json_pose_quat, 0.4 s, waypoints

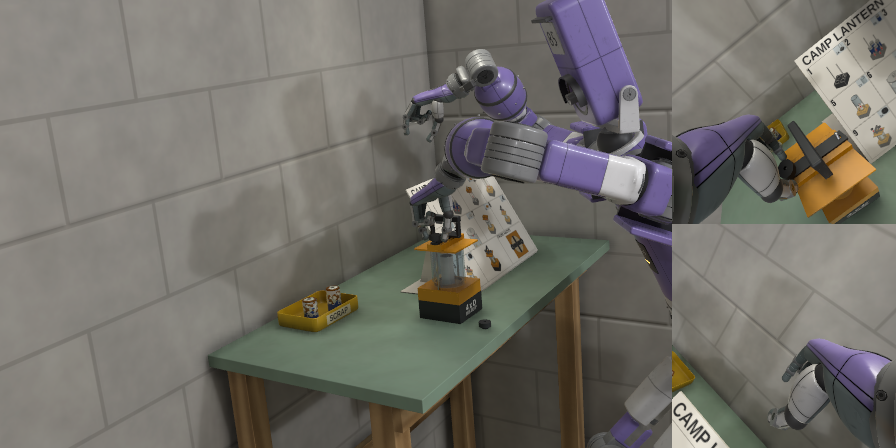R 465 -394 381, 32 -11 -94, 89 -30 34, 28, tips 16 17 124, 15 77 126, 6 44 74, -10 40 66. L 468 -78 198, 0 0 -100, -78 62 0, 19, tips 15 -23 124, 15 -71 125, 6 -44 72, -10 -40 65. Base. Camera 588 1597 643, 5 -97 -23, -99 -3 -11
{"right": {"position": [0.465, -0.394, 0.381], "rotation": [0.141, 0.801, 0.573, 0.100], "gripper": 0.028, "thumb": [0.016, 0.017, 0.124], "index": [0.015, 0.077, 0.126], "middle": [0.006, 0.044, 0.074], "ring": [-0.010, 0.040, 0.066]}, "left": {"position": [0.468, -0.078, 0.198], "rotation": [0.000, -0.434, 0.901, 0.001], "gripper": 0.019, "thumb": [0.015, -0.023, 0.124], "index": [0.015, -0.071, 0.125], "middle": [0.006, -0.044, 0.072], "ring": [-0.010, -0.040, 0.065]}, "base": [0.000, 0.000, 0.000]}

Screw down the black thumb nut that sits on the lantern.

{"right": {"position": [0.465, -0.395, 0.381]}, "left": {"position": [0.469, -0.079, 0.198], "rotation": [0.002, -0.745, 0.667, -0.002], "index": [0.014, -0.070, 0.125], "middle": [0.006, -0.044, 0.074], "ring": [-0.010, -0.040, 0.066]}}
